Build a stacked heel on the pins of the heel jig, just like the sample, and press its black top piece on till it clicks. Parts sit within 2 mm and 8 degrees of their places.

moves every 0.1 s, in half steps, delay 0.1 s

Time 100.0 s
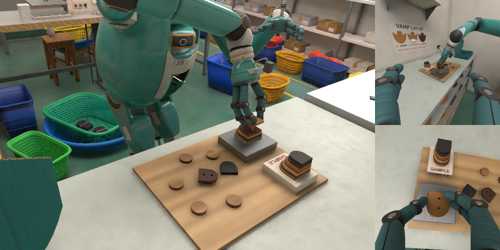C532 R547596416528587458430488430036t500473645i512520645m488531647e467523408 L578563500470507405405505531126t500575645i512426647m488426647e564617593

R498506500
R500506500
R500508500t500504499
R500508500
R500512500m500494499
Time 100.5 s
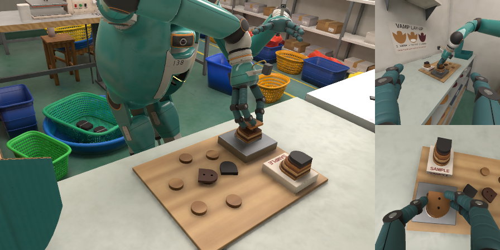C532 R547598416528586457430487430035t500473645i512520645m488531647e468523408 L578564500470507405405504531126t500575645i512426647m488426647e564617593

R500514500
R500514500
R500512500t500499499i500504500m500498499
R500508498t500497499i500505500m500501499
R498504498i500504500m500500499
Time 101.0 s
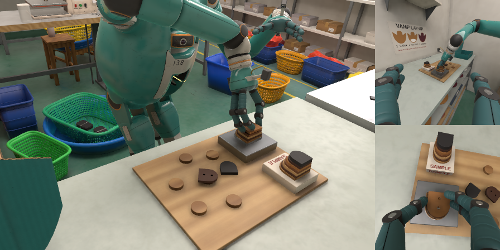C532 R547601416528586457430487430038t500472645i512522645m488531647e469525408 L578564500470507405405504531126t500575645i512426647m488426647e564617593

Rt500494500i500509501m500504500e500492502
Ri500509501m500505500
Rt500495501i500508501m500504500
Rm500500501
hold
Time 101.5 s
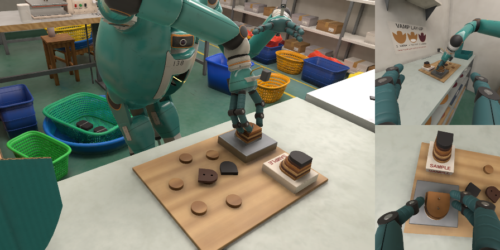C532 R547602416528586457430488430052t500465645i512532646m488536646e469524408 L578563500470507405405505531126t500575645i512426647m488426647e565617593

Rm500498500
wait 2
R494476491500504500500t500499500i500502500m500501500
R484454479500512500500
R465464458500524500500
R447492437500536498500
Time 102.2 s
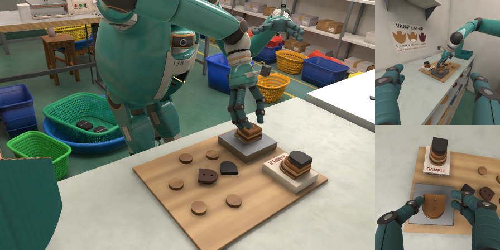C532 R544595413525586455426488434054t500464645i512535646m488535647e464522408 L578563500469507405405505531126t500575645i512426647m488426647e565617593

R441512426500542498500
R440524424500542498500e464510493
R441532426500540498500e468512494
R443532430500540498500e475514495
R447532435500536500500e481512496
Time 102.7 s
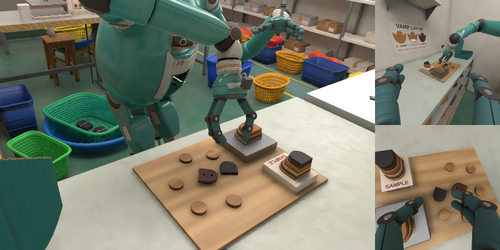C532 R530599394510585449408489463054t500464645i512535646m488535647e456524406 L578563500470507405405505531126t500575645i512426647m488426647e565617593

R454528442498532498500
R463522454498526498500
R473512467500518500500
R486508482500510500500
hold
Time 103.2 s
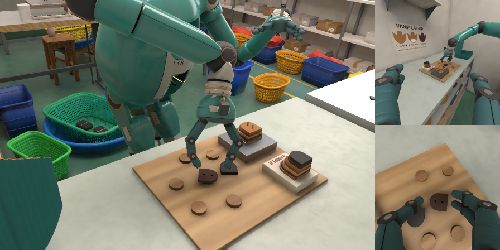C532 R519606380497585448401490490054t500464645i512535646m488535647e451527405 L578563500470507405405505531126t500575645i512426647m488426647e565617593

hold
hold
hold
R500512502
R499524504500500502500
R499528504
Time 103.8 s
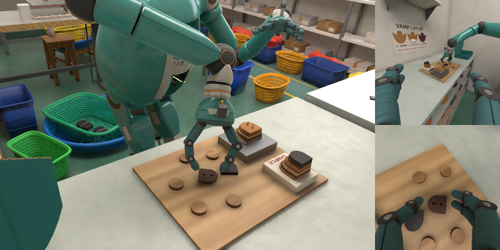C532 R518608380496585448401490492054t500464645i512535646m488535647e452528405 L578563500470507405405505531126t500575645i512426647m488426647e565617593

R500526502t500503500i500497500m500498500
R500520500t500504500i500498500m500497500
R500514500t500502500i500498500m500498500
R500508500t500504499i500497500m500496499
R500504500500498500500t500500501i500499500m500499500
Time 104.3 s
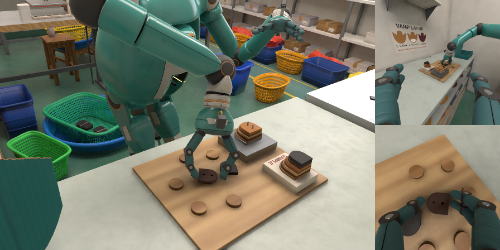C532 R518614380495585448401490492049t500467645i512533646m488533647e454531404 L578563500470507405405504531126t500575645i512426647m488426647e565617593

R500500500t500499500
Rt500503500i500497500m500497500
Rt500505500i500496500m500495500
Ri500496500
Rt500502500i500499500m500499500
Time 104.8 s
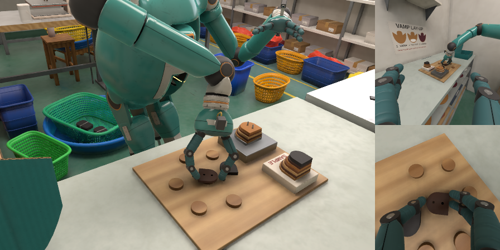C532 R518614380496585448401490491043t500470645i512530646m488529646e454531404 L578563500470507405405505531126t500575645i512426647m488426647e565617593

Rt500506498i500496499m500496499
Rt500511497i500493499m500492498
Rt500512497i500492499m500490498
Rt500511497i500493499m500487497
Rt500509498m500488498
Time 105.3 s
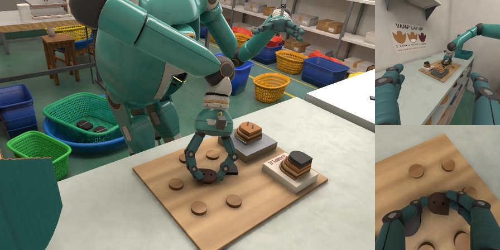C532 R518614380496585448401490491034t500474645i512522645m488530647e454531404 L578563500470507405405504531126t500575645i512426647m488426647e565617593

Rt500506499i500499500m500490498
Rt500503500i500503501m500492499
Rt500502500m500494499
R500494500t500501500i500501500m500498500
R500486502500498500500i500498499m500501500
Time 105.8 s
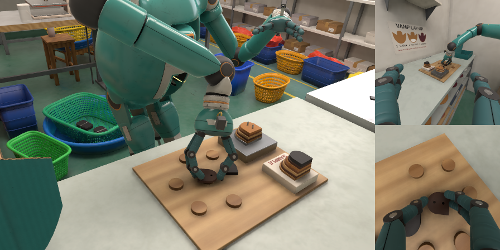C532 R518614380496585448401490491036t500473646i512522646m488530647e453530404 L578564500470507405405504531126t500575645i512426647m488426647e565617593

R506468509500486500500t500502499m500499500
R512454518502468500500m500499500
R523458532502442502500i500499500
R531468543500420502500e452482505
R533474546500410502500e451484510
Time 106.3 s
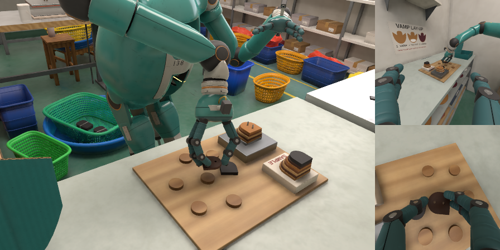C532 R521605384508586449406489467035t500474645i512520645m488532647e447527405 L578563500469507405405505531126t500575645i512426647m488426647e565617593

R535474546500410502500m500497499e453486509
R536476548502410502500e459492508
R538474548502408502500t500502499m500496499e469492508
R535476544500412500500
R534478540500416500500
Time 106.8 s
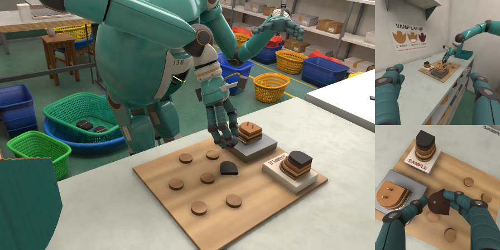C532 R531598398542586472464488408035t500473645i512519645m488531647e436523407 L578563500469507405405505531126t500575645i512426647m488426647e564617593

R534480538498418500500t500500501i500504502
R534488540498420500500t500502500i500501501m500496499
R536492540498422500500t500506499i500498500m500494499
R534498540498422500500t500509498i500495499m500493499
R529504535500432500500t500506498i500497499m500494499e545510491
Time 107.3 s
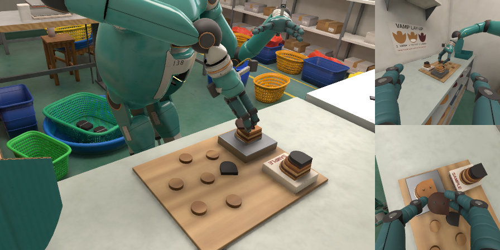C532 R541594410550586507538486408035t500473645i512521646m488530647e439524407 L578563500470507405405505531126t500575645i512426647m488426647e565617593

R521512526500448500500t500504499i500499500m500494499
R513512516500468498500t500502500i500501501m500495499
Rt500501500i500502501m500496499
R500500502t500501500i500502501
R500500500500500500500m500497500
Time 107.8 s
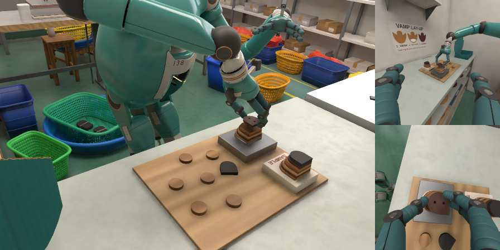C532 R545596417543586526570486430034t500474645i512519646m488531647e447527405 L578564500470507405405504531126t500575645i512426647m488426647e565617593

Rt500501500i500502500
R500500500
R500500500t500501500m500498500
R500502502504500501500
R501504504
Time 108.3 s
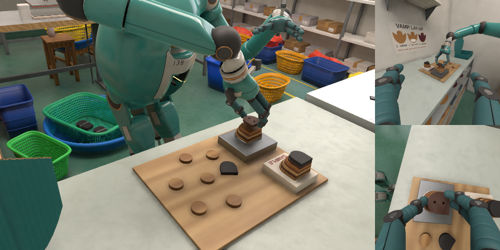C532 R546596417543586527571486431036t500473646i512521646m488531647e448528405 L578563500470507405405505531126t500575645i512426647m488426647e565617593

R500504502
R498506500
R498506500
R500508500
R500508500
